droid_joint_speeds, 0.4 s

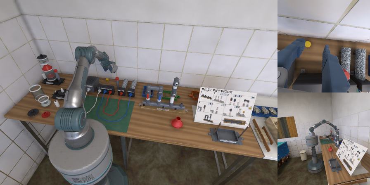R joints 14 59 67 -17 30 -150, 797 -235 154, 36 -25 -90, -53 -85 2, 55. Torso joints 314. Base. Camera -513 -248 1031, 72 -15 -68, -20 -98 1

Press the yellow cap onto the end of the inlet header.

[-0.13, 0.39, -0.42, -0.07, 0.03, 0.14, 0.39, 0.000, 0.000, 0.000, 0.000]
